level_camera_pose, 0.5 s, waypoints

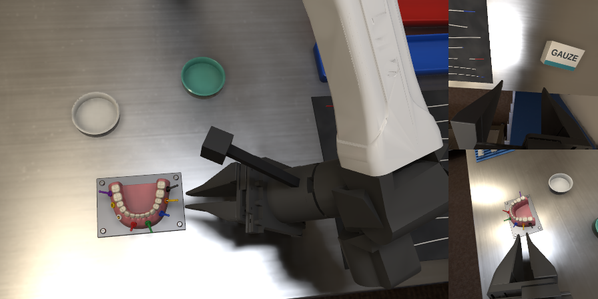R 22 516 138, -66 75 5, 3 -5 100, 12. L 581 449 174, 2 100 2, 100 -2 0, 75. Camera 564, 10 93 36, 99 -11 0
R506629285434575505503495600012 L645612293502600502600498500075

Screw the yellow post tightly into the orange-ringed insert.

R503629285432573506507498600012
